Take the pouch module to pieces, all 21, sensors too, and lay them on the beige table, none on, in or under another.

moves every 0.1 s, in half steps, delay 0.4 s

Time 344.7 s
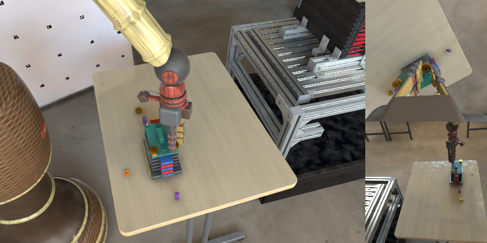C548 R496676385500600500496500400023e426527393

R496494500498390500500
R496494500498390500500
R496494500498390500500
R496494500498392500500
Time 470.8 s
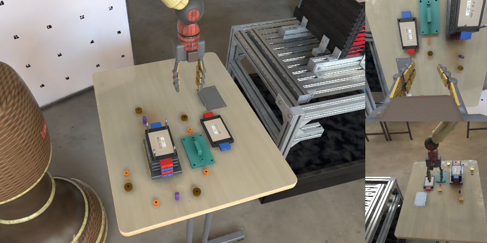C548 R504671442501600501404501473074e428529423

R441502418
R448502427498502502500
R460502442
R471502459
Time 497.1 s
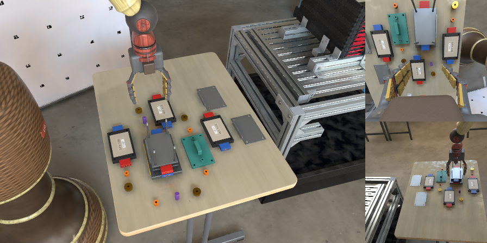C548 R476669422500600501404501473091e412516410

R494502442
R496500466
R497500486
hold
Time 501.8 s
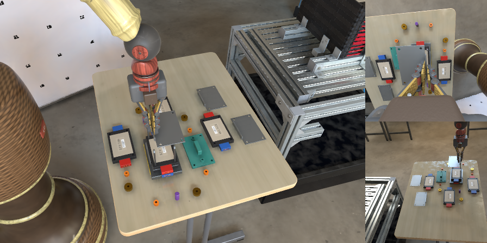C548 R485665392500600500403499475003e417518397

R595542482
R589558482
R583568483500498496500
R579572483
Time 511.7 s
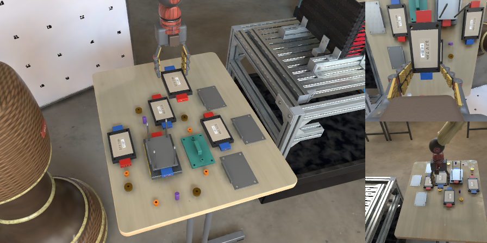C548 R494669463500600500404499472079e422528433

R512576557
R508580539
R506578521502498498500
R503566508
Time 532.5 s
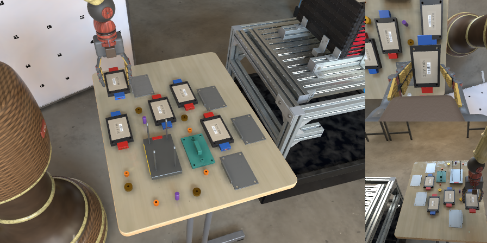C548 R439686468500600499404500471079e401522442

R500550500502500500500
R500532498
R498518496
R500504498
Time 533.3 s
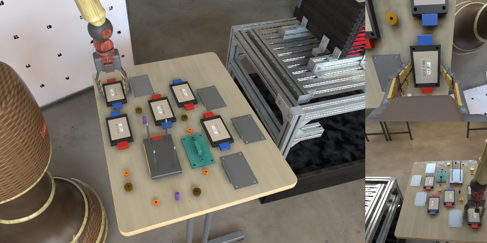C548 R434706475500600500404500470079e407537453

hold
hold
hold
R498498498500500500513
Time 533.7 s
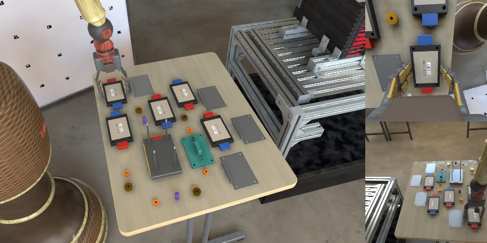C548 R434706475500600500404500470079e407537453

hold
hold
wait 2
R500496498
R500494498
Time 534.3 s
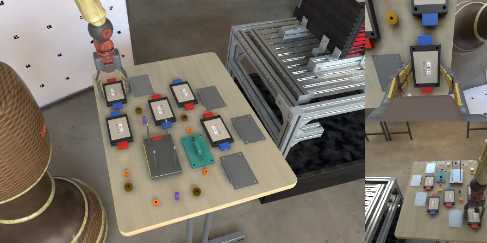C548 R434706475500600500404500470079e407537453

R500482498
R498466498
R498440498
R498418498
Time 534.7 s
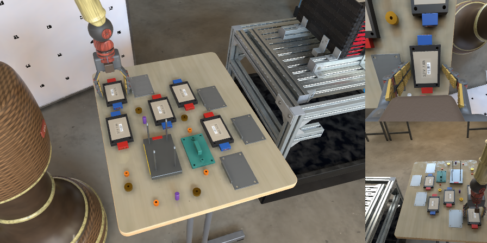C548 R434706475500600500404500470092e407537453

R500406498
R498404498
R498410498
R498420498
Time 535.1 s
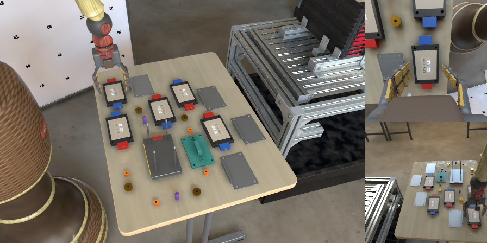C548 R434697475500600500404500470092e403528449

R500436498
R500450498
R500470498
hold
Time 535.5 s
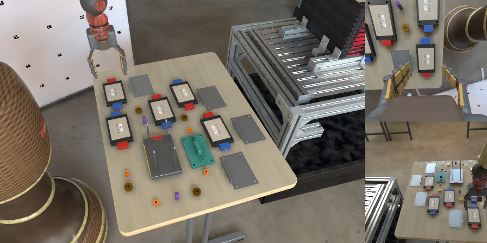C548 R434678475501600501404501470092e394515442

hold
hold
R498496498
hold
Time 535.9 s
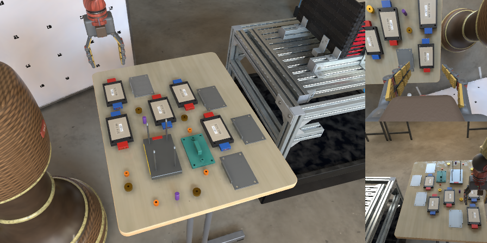C548 R434669475500600500404500470092e391511439

hold
R498496496
hold
hold
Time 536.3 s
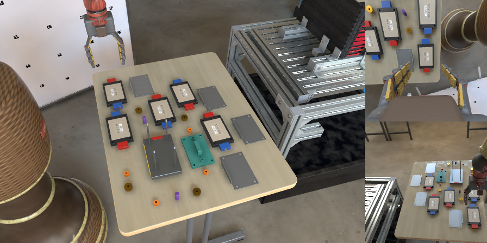C548 R434669475500600500404500470092e391511439

hold
hold
hold
hold
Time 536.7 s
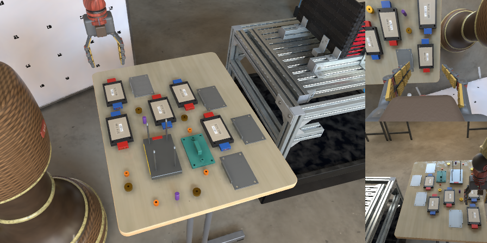C548 R434669475500600500404500470092e391511439

hold
hold
hold
hold
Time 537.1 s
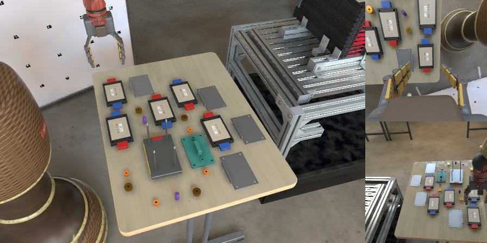C548 R434669475500600500404500470092e391511439

done
